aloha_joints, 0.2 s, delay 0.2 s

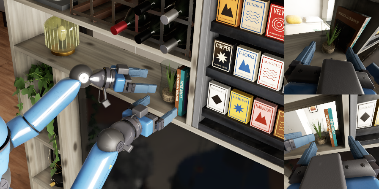R joints -2 16 116 -3 -42 2, 694 -210 1343, 100 0 0, 0 -100 0, 94. L joints -18 43 80 24 -48 -20, 787 -91 1349, 79 -57 -21, -58 -81 0, 91. Torso joints 830. Camera -282 -907 2144, 67 52 -53, 63 -78 2
[-0.309, 0.747, 1.392, 0.420, -0.837, -0.354, 0.97, -0.035, 0.280, 2.029, -0.051, -0.741, 0.031, 1.00, 0.830]

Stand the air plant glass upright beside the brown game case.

[-0.320, 0.578, 1.712, 0.370, -0.972, -0.268, 0.99, -0.035, 0.281, 2.027, -0.052, -0.740, 0.032, 1.00, 0.830]
